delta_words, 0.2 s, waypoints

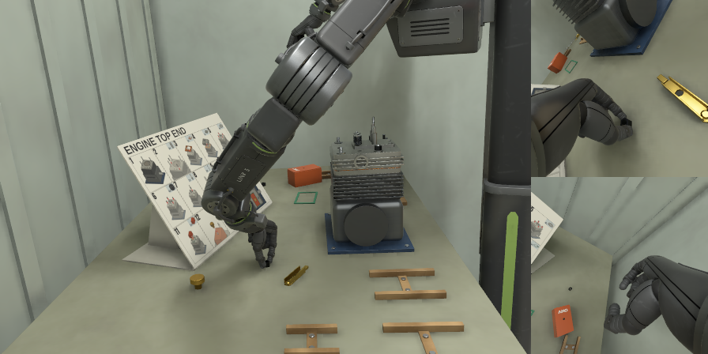R 109 46 1433, 0 100 0, -90 0 43, 14, tips 14 20 91, 14 57 92, 5 37 62, -8 34 56, -18 32 50. L -33 431 884, 1 100 0, -57 0 -82, 4, tips 13 -26 105, 13 -49 106, 6 -36 55, -8 -33 50, -18 -33 45. Base. Camera 1184, -2 27 96, 100 8 0

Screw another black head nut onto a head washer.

R right 0 tipaway 0 open 1t500500500m500500500l500500500 L down 1 open 2t500501500i500499500m500500500r500500501l500500501 B500500500
